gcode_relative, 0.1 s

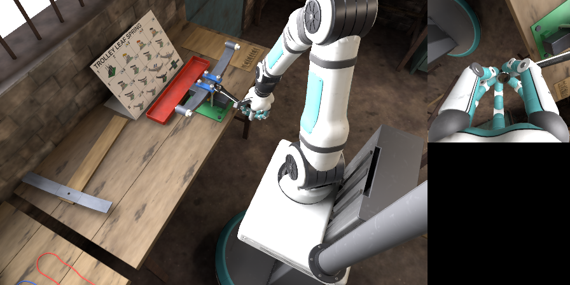R 308 -275 1013, 10 -6 -99, 1 -100 6, 19, tips 0 -14 145, 23 -8 145, 14 21 146, -9 11 145, -11 -3 145. Base. Camera 123 423 1923, 25 -47 -85, -89 -46 0

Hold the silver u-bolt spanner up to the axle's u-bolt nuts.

G91 G1 X2.1 Y-0.6 Z-0.6 A0.0 B0.0 C0.0 S4.0
